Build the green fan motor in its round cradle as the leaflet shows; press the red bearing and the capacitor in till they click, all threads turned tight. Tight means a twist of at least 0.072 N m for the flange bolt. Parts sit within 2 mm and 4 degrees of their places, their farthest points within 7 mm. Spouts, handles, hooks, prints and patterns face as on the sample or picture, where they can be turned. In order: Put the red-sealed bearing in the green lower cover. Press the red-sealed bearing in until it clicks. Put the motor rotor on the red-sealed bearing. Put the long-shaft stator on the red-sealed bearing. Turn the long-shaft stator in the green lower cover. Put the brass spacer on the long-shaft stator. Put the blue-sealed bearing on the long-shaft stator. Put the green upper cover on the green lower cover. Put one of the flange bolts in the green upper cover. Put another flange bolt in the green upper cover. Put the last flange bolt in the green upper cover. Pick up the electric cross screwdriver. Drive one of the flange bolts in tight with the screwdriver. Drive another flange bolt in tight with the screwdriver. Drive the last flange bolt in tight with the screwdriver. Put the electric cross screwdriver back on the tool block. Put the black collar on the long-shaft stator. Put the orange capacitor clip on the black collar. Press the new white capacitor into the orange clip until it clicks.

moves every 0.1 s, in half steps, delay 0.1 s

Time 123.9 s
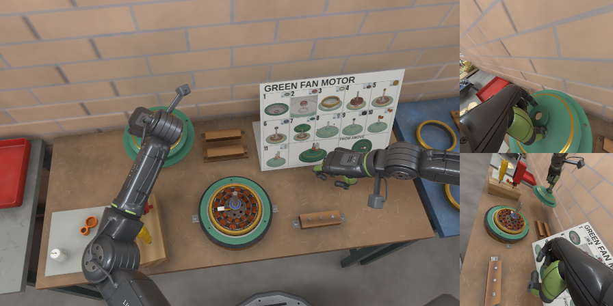C563 R564707338500600500411500546010t517529606i518565608m506543574r490540566l479539560e651634298 L447702376510597524586504448027t515482624i515425625m506455563r490458556l478458551e439675280

L579450460500538500500
L580460454498538499500
L581466450498538499500
L579472444501538498500e489498490
L577480439501536498500e487498486
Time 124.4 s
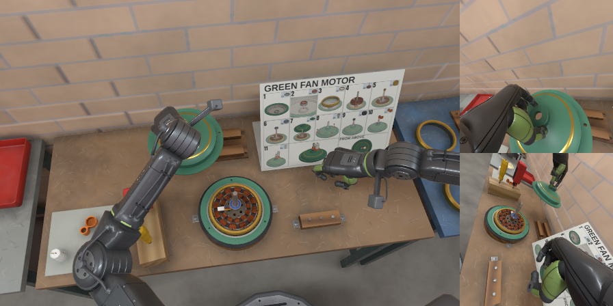C563 R564707338500600500411500546010t517529606i518565608m506543574r490540566l479539560e651634298 L469691365517597519563504422027t515482624i515425625m506455563r490458556l478458551e436674278

L574486432500538500500
L568492430500538500500
L566500426498538499500
L560504425498536499500
L551508428500534500500
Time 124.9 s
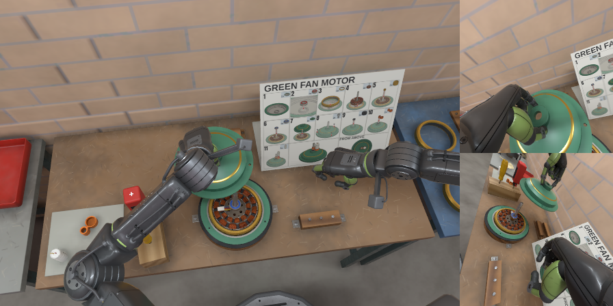C563 R564707338500600500411500546010t517529606i518565608m506543574r490540566l479539560e651633298 L489689347523597512532504405027t515482624i515425625m506455563r490458556l478458551e432675273

L541512435500530500500
L527516453498522499500
L514516473498512499500
L506516488500506500500
L503512495
